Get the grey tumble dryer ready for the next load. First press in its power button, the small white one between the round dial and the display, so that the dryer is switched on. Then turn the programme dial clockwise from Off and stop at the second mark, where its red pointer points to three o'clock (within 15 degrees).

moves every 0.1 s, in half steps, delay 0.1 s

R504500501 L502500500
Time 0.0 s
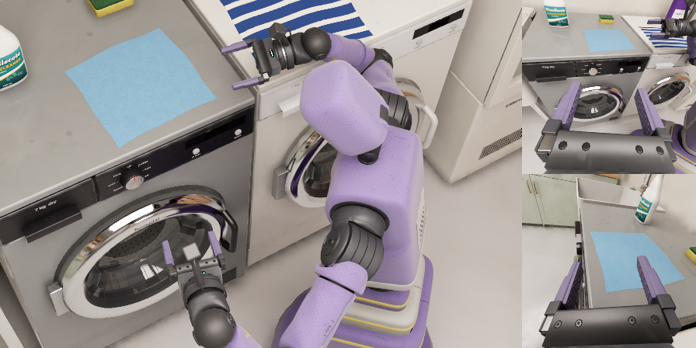C557 R498844535405513471469468589068e581876566 L484831429474519595596501526068e528868385

L502510514500498498500
R502498500 L501526536499496494500
L499544557498494488500
L499556571498492486500
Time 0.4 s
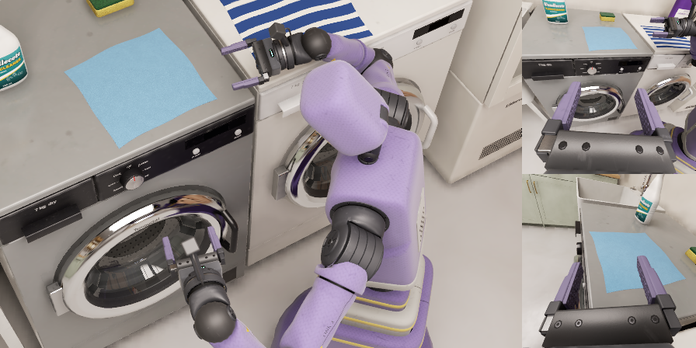C557 R498844535405513471468468589068e581875566 L483835434472521594596498529068e528870386

L502562576498492484500
L502564578498492484460
L502564578500492484460
L504562578500492484460
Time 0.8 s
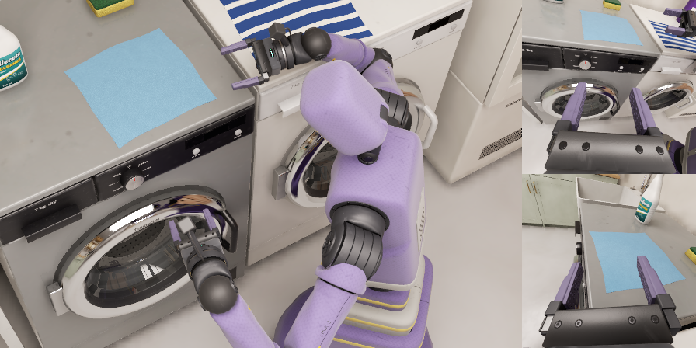C557 R498844535405513471469468589068e581875567 L483849451469525592593487535046e530877388

L504564580498492484460
L504564578498492484500e484522528
L506562578498492484500e481530539
L508562578498492484500e480534547
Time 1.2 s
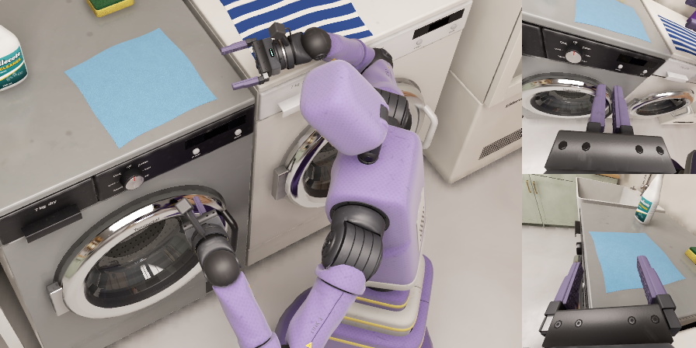C557 R498844535405513471469468589068e581875567 L483863469467530590589476540001e529882392

L510562577498492484500
L510564579498492484500
L510564579498490484500
L512564579498490482500
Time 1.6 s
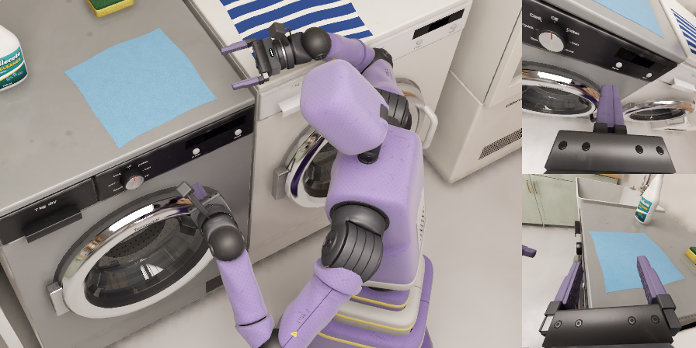C557 R498844535405513471469468589068e581875567 L484877487466535587583467546000e526890404

L512562577498492484500
L512562577498492484500
L513556569498492486500
L513544553496494488500
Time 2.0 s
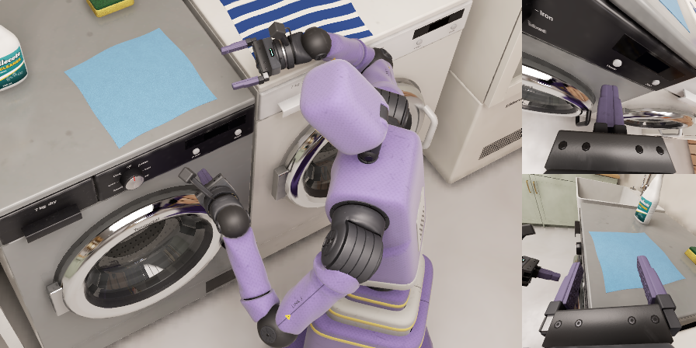C557 R498844535405513471469468589068e581875567 L487891504465540585575457551000e527899420

L508528533
L504512512500498498500
hold
L502498498
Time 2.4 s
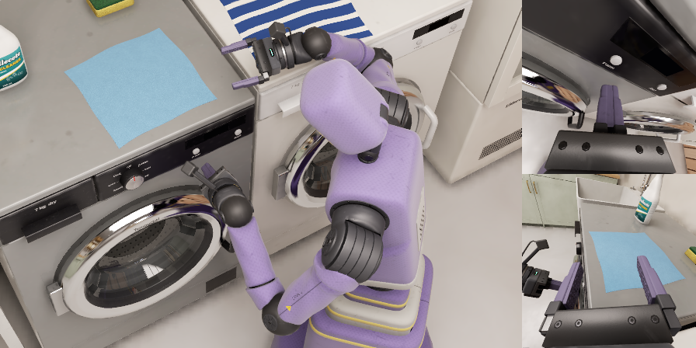C557 R498844535405513471469468589068e581875567 L488896510465542584572455553000e529902427

hold
L495498509
L485496524500500498500
L480496531
L482496529
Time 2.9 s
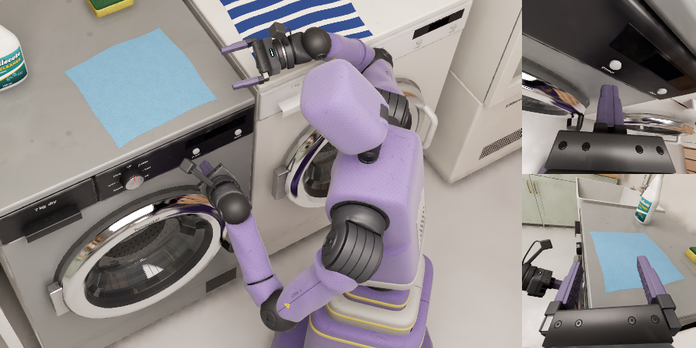C557 R498844535405513471469468589068e581875567 L486896513465542583571455553000e528901430

L487496522
L492498515
L495498509
hold
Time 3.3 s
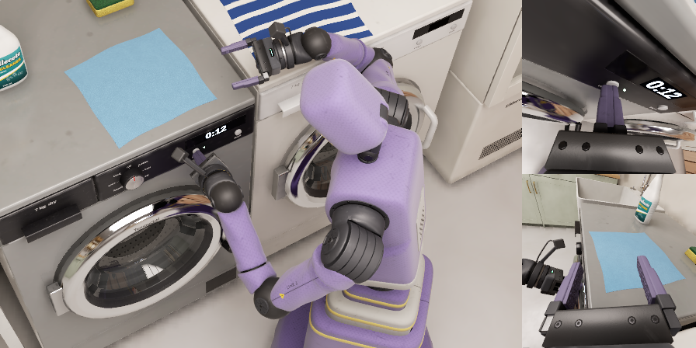C557 R498844535405513471469468589068e581875567 L483895518465543583571454553000e525900435

hold
L499496480506498501500
L498494454512494500540
L485492433520492499540
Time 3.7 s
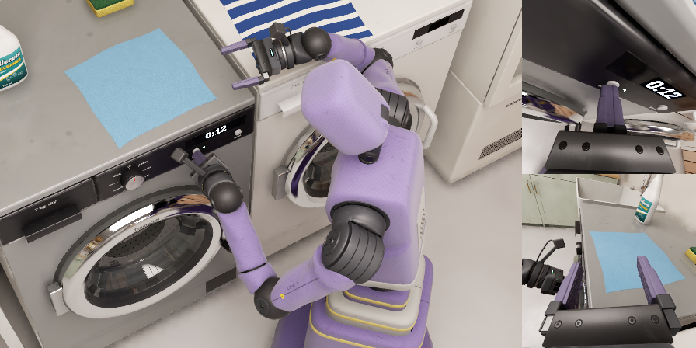C557 R498844535405513471469468589068e581875566 L483895517465541584571454553000e526900434

L466488426530490498540
L445486431534488498540
L431486438532486498540
L425484447532486500500
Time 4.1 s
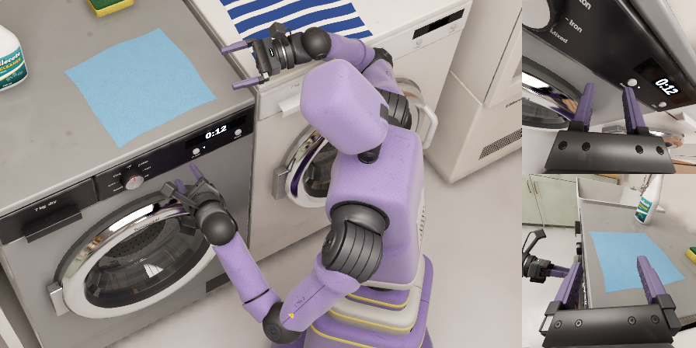C557 R498844535405513471468468589068e581875567 L475893502459525588567443547042e529901421

L423484454532486500500
L428486461528488498500
L442488469524490499500
L467492482514494500500
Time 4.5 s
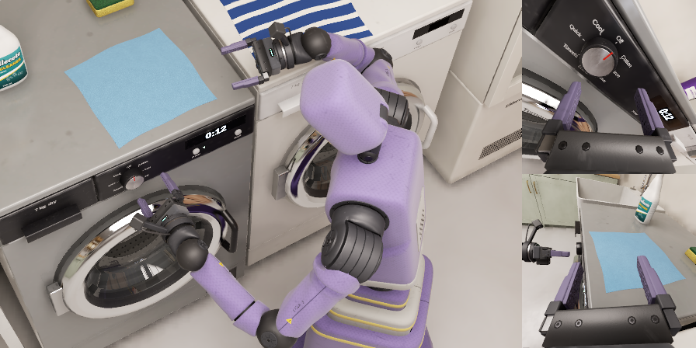C557 R498844535405513471468468589068e581875566 L458890492451505587562432539067e526898417

hold
hold
hold
hold
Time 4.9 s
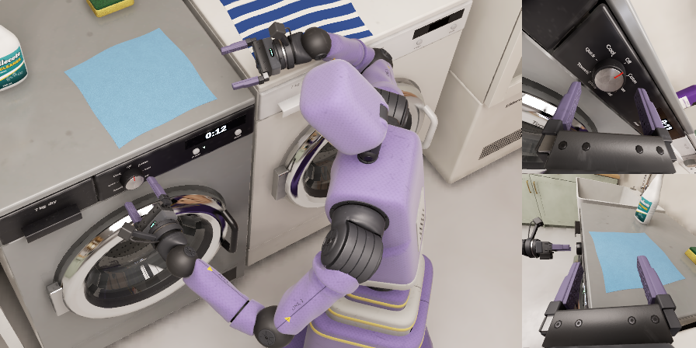C557 R498844535405513471469468589068e581875566 L454889490448500586561430536067e525898418

hold
L504498499
L504496499
hold
hold
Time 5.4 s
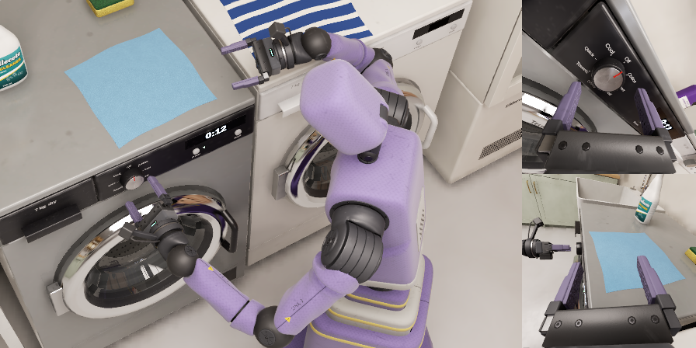C557 R498844535405513471469468589068e581875566 L454889490448500586561430536067e525898418

hold
L496500513
L487500526
L484498528
L485498526500500498500
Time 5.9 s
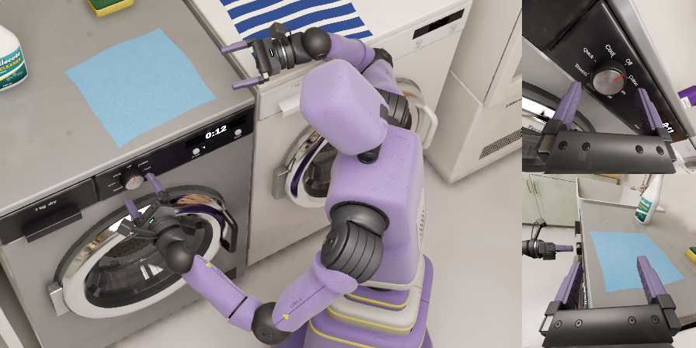C557 R498844535405513471469468589068e581875566 L453890493449500586561430536067e524897421

L489498522
L494498513
L499498504
hold
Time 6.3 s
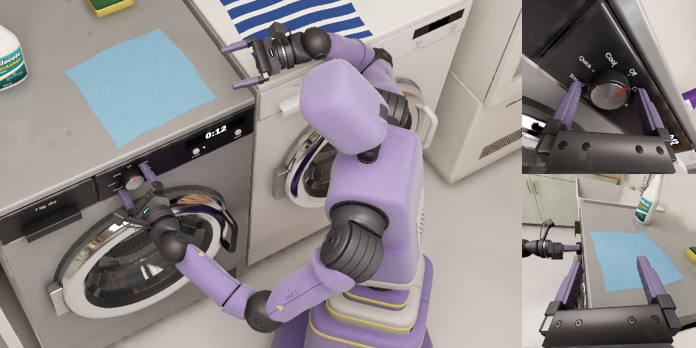C557 R498844535405513471469468589068e581875566 L450890498449500586560429536067e521896426

hold
L502496498500500500460
L502496498500500500460
L504498499500500500460
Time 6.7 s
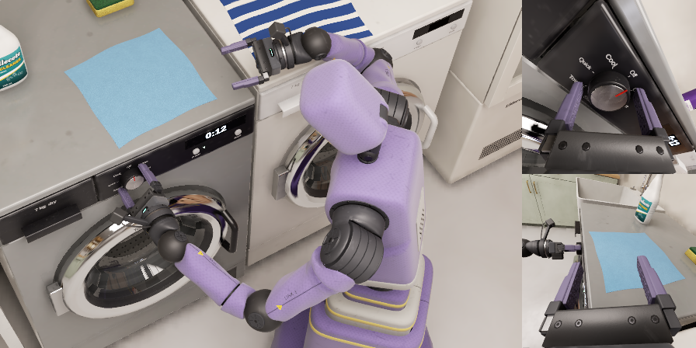C557 R498844535405513471469468589068e581875566 L449890498449500586560429536056e520896426

L504498499500500502460
L504498499499500504490
L504498498489500522490
L504498498475500544490
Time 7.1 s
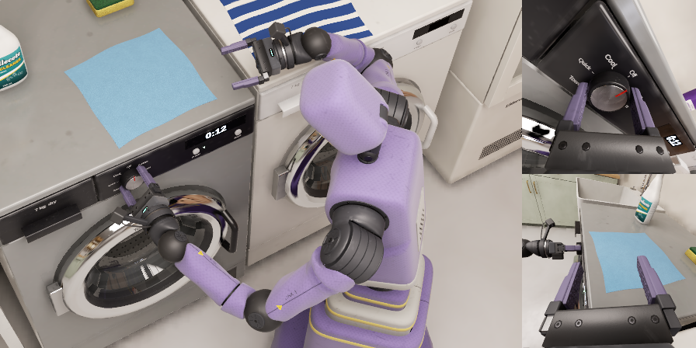C557 R498844535405513471468468589068e581875566 L449890498448500586563432538051e520896426

L504498498462500563500
L504498498452500579500
L504498498448500583500
L504498498449500585500
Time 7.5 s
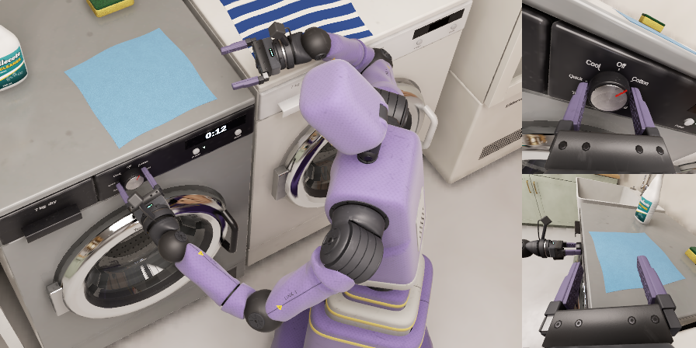C557 R498844535405513471469468589068e581875566 L449890498448500586584484551051e521896426

L504498498449500585500
L504498498450500581500
L504498498459500570500
L504498498467502555500
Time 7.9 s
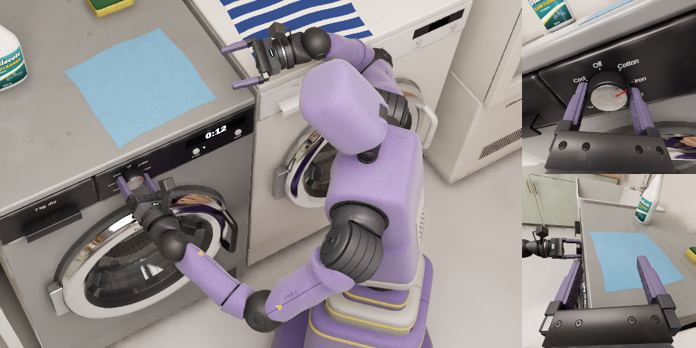C557 R498844535405513471469468589068e581875566 L449890498448500586572553544051e520896426

L504498498482500531500
hold
hold
L502498498500500500517
hold
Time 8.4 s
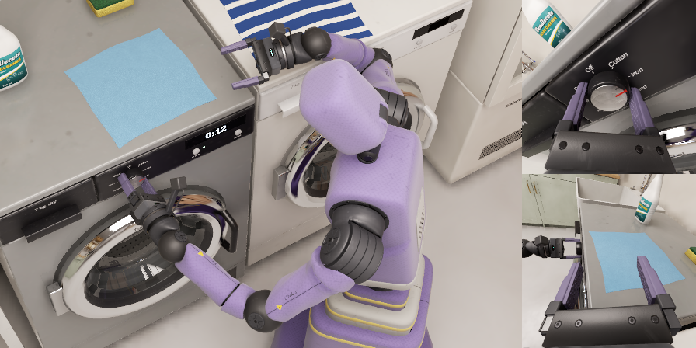C557 R498844535405513471469468589068e581875566 L449890498448500586560571537051e520896426

hold
hold
L505498495
L514496480
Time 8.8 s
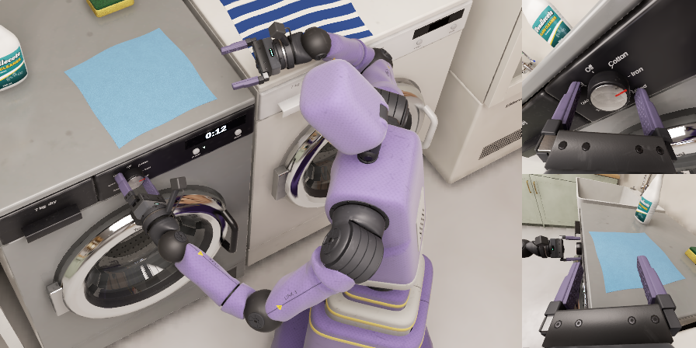C557 R498844535405513471468468589068e581875566 L449890498448500586560571537068e520896426

L525496460
L538498439
L548498421
L548496421
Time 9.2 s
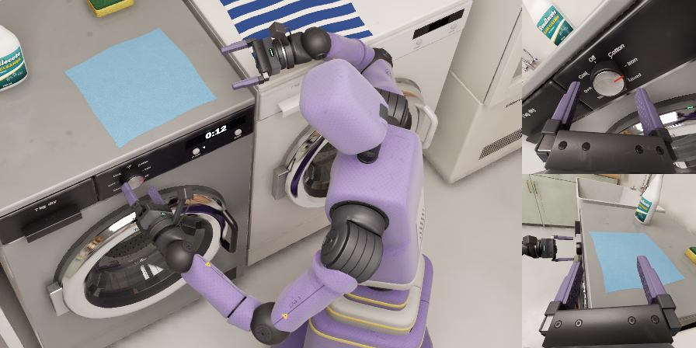C557 R498844535405513471468468589068e581875566 L454890491448500586560571537068e525897418

L542496434
L525498462
hold
hold
